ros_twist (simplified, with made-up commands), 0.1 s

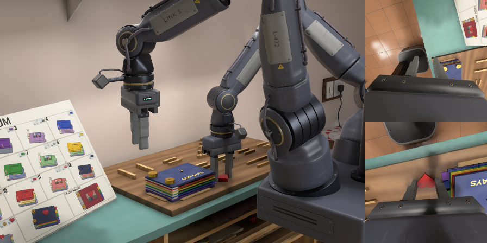R 370 85 33, 0 0 -100, 11 99 0, 41. L 305 430 220, 1 0 -100, 95 -32 1, 34. Base. Camera -524 1078 519, 71 -67 -24, -69 -73 -2

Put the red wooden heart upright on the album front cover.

right_twist: {linear: {x: 0.000, y: 0.001, z: 0.046}, angular: {x: 0.00, y: 0.00, z: 0.00}}
right_gripper: {position: 0.032}
left_twist: {linear: {x: 0.000, y: 0.000, z: 0.000}, angular: {x: 0.00, y: 0.00, z: 0.00}}
left_gripper: {position: 0.034}
cmd_vel: {linear: {x: 0.000, y: 0.000}, angular: {z: 0.00}}
